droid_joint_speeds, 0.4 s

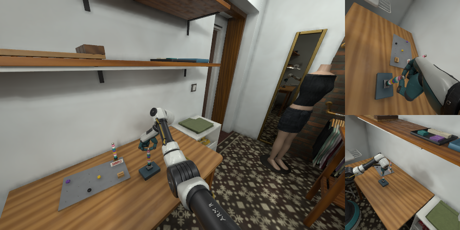R joints 69 7 53 41 -107 -63, 647 -194 164, 0 0 -100, 28 96 0, 3, tips 18 33 106, 18 59 108, 6 43 73, -10 40 64, -21 39 58. Torso joints 313. Base. Camera 107 -47 628, 80 -44 -40, -47 -88 3

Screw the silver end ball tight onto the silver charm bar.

[-0.33, -0.02, 0.64, -0.20, 0.15, 0.78, 1.00, 0.000, 0.000, 0.000, 0.001, -0.005, 0.000, 0.000, 0.000, -0.007, 0.000, 0.000, -0.006, 0.000, 0.004, -0.004, 0.000, 0.000, 0.000, 0.000]
